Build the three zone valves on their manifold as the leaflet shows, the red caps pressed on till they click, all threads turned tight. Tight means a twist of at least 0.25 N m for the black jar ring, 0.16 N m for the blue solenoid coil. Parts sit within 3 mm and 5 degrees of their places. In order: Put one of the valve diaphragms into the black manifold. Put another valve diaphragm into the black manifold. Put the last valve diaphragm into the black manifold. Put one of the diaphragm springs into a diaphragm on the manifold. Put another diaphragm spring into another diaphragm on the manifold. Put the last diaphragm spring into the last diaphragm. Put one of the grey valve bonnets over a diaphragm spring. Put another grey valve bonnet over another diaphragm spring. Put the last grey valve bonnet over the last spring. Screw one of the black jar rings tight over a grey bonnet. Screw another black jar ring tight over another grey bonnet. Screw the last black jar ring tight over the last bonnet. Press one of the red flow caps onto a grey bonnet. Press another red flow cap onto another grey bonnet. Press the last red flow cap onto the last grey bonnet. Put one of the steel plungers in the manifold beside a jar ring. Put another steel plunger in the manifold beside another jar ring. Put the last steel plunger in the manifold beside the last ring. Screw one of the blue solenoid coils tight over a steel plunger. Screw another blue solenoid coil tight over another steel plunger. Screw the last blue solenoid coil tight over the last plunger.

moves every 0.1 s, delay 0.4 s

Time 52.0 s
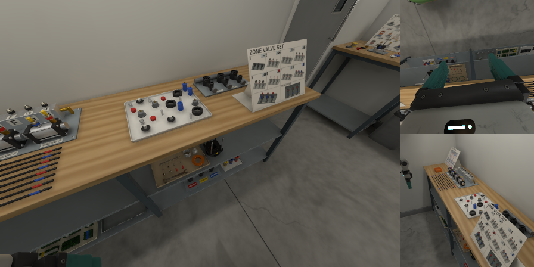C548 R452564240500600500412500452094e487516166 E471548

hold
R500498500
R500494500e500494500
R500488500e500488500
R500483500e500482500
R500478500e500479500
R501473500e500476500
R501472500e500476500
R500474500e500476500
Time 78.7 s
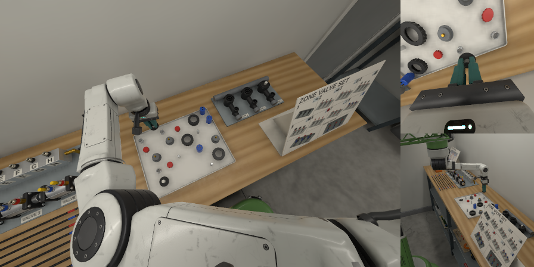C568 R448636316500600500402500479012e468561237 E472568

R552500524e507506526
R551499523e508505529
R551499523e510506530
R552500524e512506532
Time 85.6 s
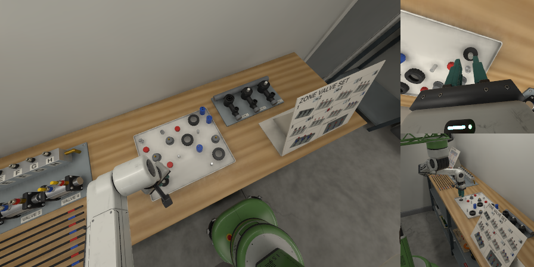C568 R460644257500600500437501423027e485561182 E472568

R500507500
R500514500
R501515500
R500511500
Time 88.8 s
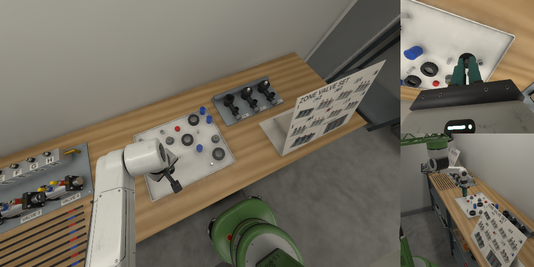C568 R467636267500600500437500423012e480560189 E472568

R536500547e495514552
R536500546e498513553
R535500546e501512554
R535500546e504511555
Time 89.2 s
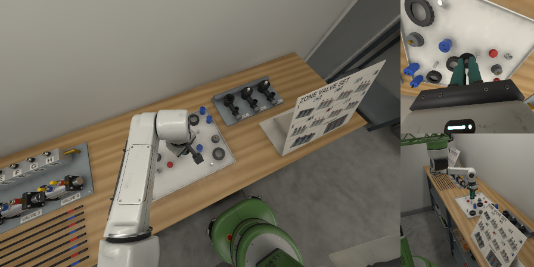C568 R484635288500600500437500423012e475566207 E472568

R536499547e507509556
R536499546e510507555
R535500546e513505554
R535500546e516503554
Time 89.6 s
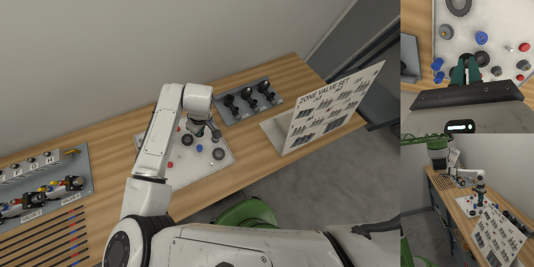C568 R499635308500600500437500423012e474572229 E472568

R535499547e520502553
R536499547e522499552
R535500546e524496550
R532500542
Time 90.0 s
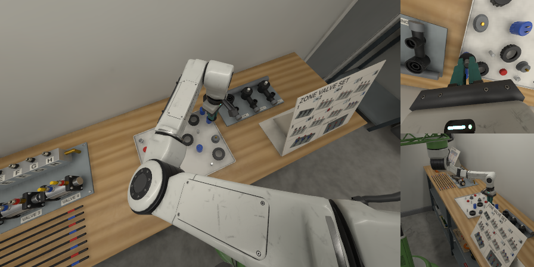C568 R512635325500600500437500423012e478575253 E472568

R527499536
R516499521
R505499508
hold
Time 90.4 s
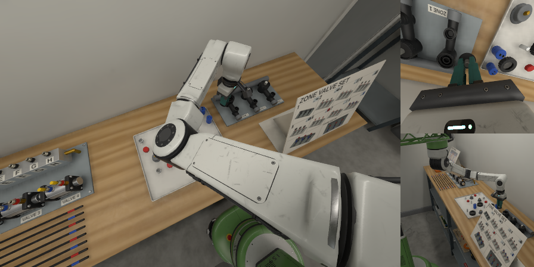C568 R529635346500600499437499423012e487574275 E472568

hold
hold
hold
hold
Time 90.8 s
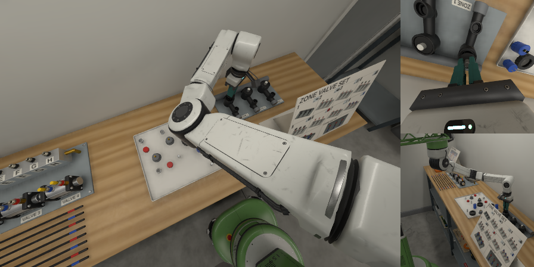C568 R536635356500600500437500423012e494573285 E472568

R499500499
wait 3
R500505500
R501511500
R501514499
